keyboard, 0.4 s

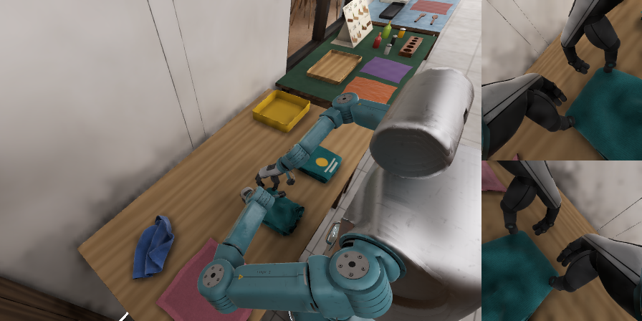R 55 863 603, 1 100 -9, -93 4 36, 35, tips 15 22 124, 21 72 125, 4 72 126. L -12 864 517, 9 100 2, 56 -4 -83, 35, tips 15 -22 124, 21 -72 125, 4 -72 125. Base. Camera 1719, -5 75 66, 100 7 0

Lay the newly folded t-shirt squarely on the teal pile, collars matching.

R> a2 f6 w2 L> a2 f6 w2
